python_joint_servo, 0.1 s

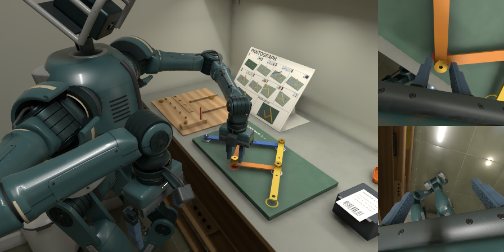R joints 126 81 -113 132 -77 96 -106, 311 -312 231, -1 0 -100, -38 -92 0, 110. L joints 78 38 -94 104 78 -82 137, 433 140 63, 0 0 -100, 94 -35 0, 34. Torso joints 395. Base. Camera 466 -663 676, -20 83 -52, 97 22 -3
right.servo_j([2.204, 1.409, -1.972, 2.308, -1.342, 1.675, -1.857])
right.gripper.move(0.110)
left.servo_j([1.367, 0.667, -1.634, 1.820, 1.366, -1.430, 2.392])
left.gripper.move(0.034)
torso.move(0.395)
base.move(0.000, 0.000, 0.000)

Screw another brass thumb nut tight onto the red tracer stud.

right.servo_j([2.203, 1.409, -1.973, 2.309, -1.344, 1.674, -1.857])
left.servo_j([1.352, 0.667, -1.617, 1.819, 1.357, -1.440, 2.792])
left.gripper.move(0.000)
